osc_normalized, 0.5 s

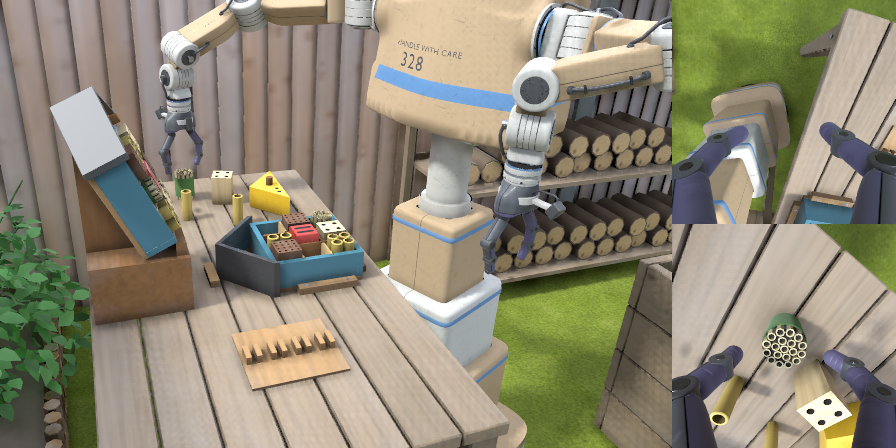R 340 -614 99, 0 1 -100, -99 -12 -1, 77, tips 0 -48 146, 0 46 147. L 299 330 190, 0 -1 -100, 99 -15 0, 68, tips 0 42 146, 0 -42 146. Base. Camera 1210 781 715, -65 -62 -44, -70 71 4

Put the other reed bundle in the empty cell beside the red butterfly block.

[0.000, -0.001, -0.131, -0.011, 0.007, 0.000, 0.13, 0.000, 0.077, 0.000, 0.000, -0.079, 0.000, 0.000, 0.000, 0.000, 0.000, 0.000, 0.000, -0.08, 0.000, 0.000, 0.000, 0.000, 0.000, 0.000, 0.000, 0.000, 0.000]
